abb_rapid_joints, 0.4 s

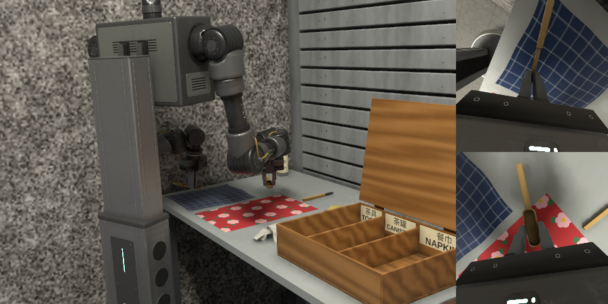R joints 5 3 -3 95 -57 -71 27, 476 -155 79, 33 24 -91, 58 -82 0, 25. L joints 4 11 -51 106 17 -106 117, 323 112 74, 1 14 -99, 99 -13 0, 6. Torso joints 944. Base. Camera -1255 -1230 639, 79 58 -21, 58 -81 -6
T_ROB_R: MoveAbsJ [5.2,3.4,-2.7,95.0,-57.3,-70.6,26.7], vmax, fine, tool0;
T_ROB_R: g_MoveTo 25.2;
T_ROB_L: MoveAbsJ [3.8,11.4,-51.1,106.3,16.6,-106.1,117.3], vmax, fine, tool0;
T_ROB_L: g_MoveTo 5.9;
Set_torso [944.1];
Set_base [0.0,0.0,0.0];

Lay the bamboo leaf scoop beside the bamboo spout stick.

T_ROB_R: g_MoveTo 0.1;
T_ROB_L: MoveAbsJ [4.7,8.7,-49.6,101.8,13.5,-102.7,108.9], vmax, fine, tool0;
T_ROB_L: g_MoveTo 0.0;
